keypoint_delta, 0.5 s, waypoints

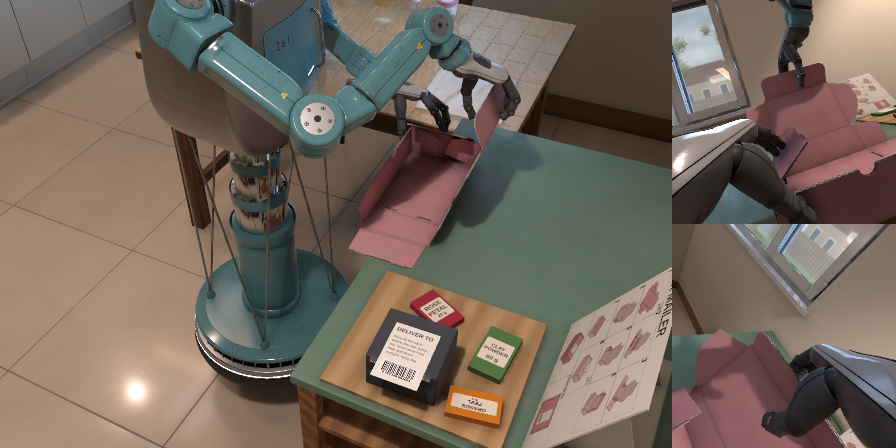R 280 760 1183, 11 99 -1, 99 -11 -9, 45, tips 15 17 125, 21 77 125, 4 77 125. L 173 905 1327, 25 75 -62, -83 50 26, 87, tips 15 4 125, 21 -99 126, 4 -97 126. Base. Camera 1780, -2 66 75, 100 2 0

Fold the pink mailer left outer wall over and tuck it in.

R464482518494501500503501500t500500500i500500500 L500501499512493497488508505t500496501i500505501m500500500 B500500500
